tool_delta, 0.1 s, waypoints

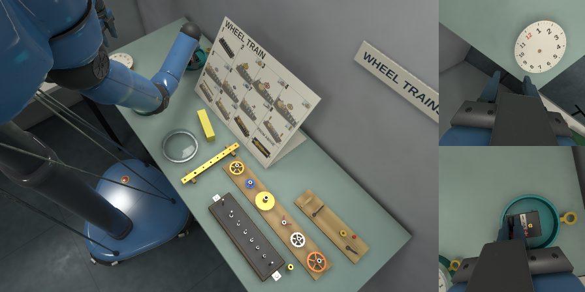R -162 925 928, -24 90 37, 84 0 54, 12. L -478 872 987, 0 100 0, -41 0 -91, 50. Base. Camera 955, -1 88 47, 100 1 0

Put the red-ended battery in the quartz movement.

R499501500500500500488 L500500500500500498500 B501500500
